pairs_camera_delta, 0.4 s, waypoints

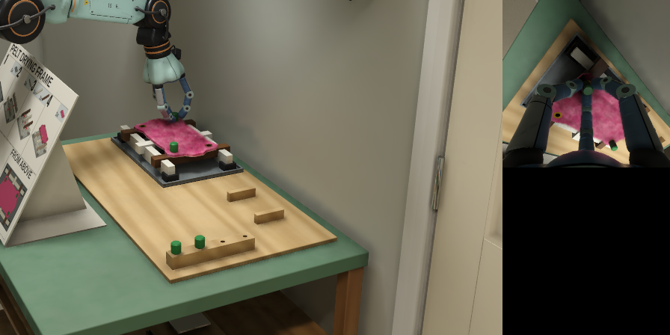R -182 -124 1954, 17 88 45, 68 22 -70, 15, tips 0 -14 147, 15 8 147, -12 8 146. Base. Camera 732, 3 -92 -39

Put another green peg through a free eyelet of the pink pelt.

position x=+0 y=+1 z=+0 grip=+25 thumb thumb_x=+0 thumb_y=-13 thumb_z=+0 index index_x=+9 index_y=+5 index_z=-1 middle middle_x=-13 middle_y=+7 middle_z=+0 | base forward=+0 left=+0 turn_left=+0.0
